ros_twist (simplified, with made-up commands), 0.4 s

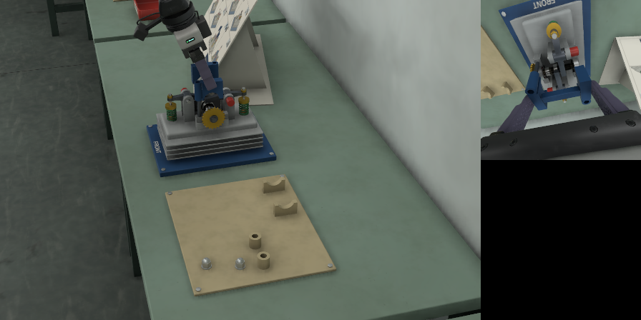R 777 158 1028, 32 -12 -94, 34 94 0, 93. Base. Camera 82 -1001 1695, 47 69 -55, 83 -56 -1

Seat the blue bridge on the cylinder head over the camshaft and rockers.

twist: {linear: {x: 0.000, y: 0.000, z: -0.012}, angular: {x: 0.00, y: 0.00, z: 0.00}}
gripper: {position: 0.083}
cmd_vel: {linear: {x: 0.000, y: 0.000}, angular: {z: 0.000}}
